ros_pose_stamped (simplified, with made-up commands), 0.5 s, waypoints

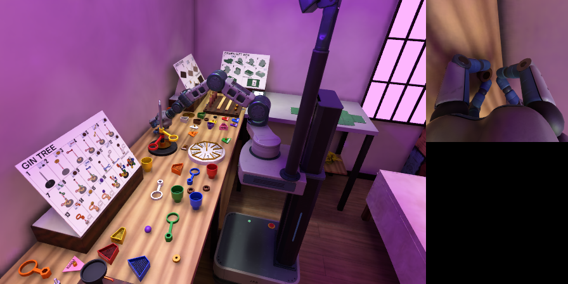R 763 -214 37, 70 -12 -71, 37 -78 50, 24, tips 0 -32 156, 12 0 148, 0 11 148, -31 0 156. Base. Camera 90 1104 802, 18 -84 -51, -97 -24 4
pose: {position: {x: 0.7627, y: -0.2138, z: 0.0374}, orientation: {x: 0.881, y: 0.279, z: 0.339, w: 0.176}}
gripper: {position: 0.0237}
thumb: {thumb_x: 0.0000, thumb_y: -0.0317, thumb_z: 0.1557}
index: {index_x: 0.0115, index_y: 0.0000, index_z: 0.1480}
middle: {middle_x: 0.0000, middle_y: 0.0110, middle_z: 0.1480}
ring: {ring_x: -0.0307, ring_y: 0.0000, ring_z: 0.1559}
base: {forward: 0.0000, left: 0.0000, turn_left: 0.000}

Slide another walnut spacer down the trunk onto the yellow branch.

pose: {position: {x: 0.7353, y: -0.2223, z: 0.1347}, orientation: {x: 0.881, y: 0.279, z: 0.339, w: 0.176}}
gripper: {position: 0.0399}
thumb: {thumb_x: 0.0000, thumb_y: -0.0312, thumb_z: 0.1558}
index: {index_x: 0.0292, index_y: 0.0000, index_z: 0.1558}
middle: {middle_x: 0.0000, middle_y: 0.0287, middle_z: 0.1558}
ring: {ring_x: -0.0291, ring_y: 0.0000, ring_z: 0.1557}
base: {forward: 0.0001, left: 0.0000, turn_left: 0.000}
